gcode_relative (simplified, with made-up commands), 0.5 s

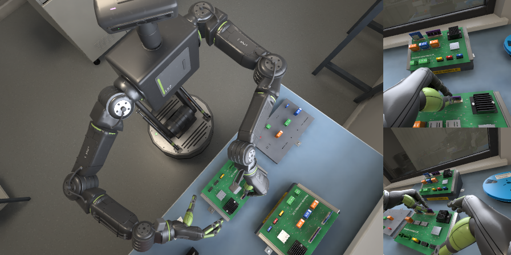R 497 -282 104, -2 85 -53, 100 3 1, 96, tips 15 -12 123, 21 106 124, 4 106 125, -13 107 122, -28 104 102. L 572 -141 69, 6 -38 -92, -96 -28 5, 0, tips 15 -42 125, 16 -53 126, 6 -45 63, -10 -43 56, -22 -42 51. Base. Camera 433 -226 842, -23 17 -96, 74 67 -6

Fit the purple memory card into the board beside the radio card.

T2 G91 G1 X-0.9 Y0.0 Z-6.5
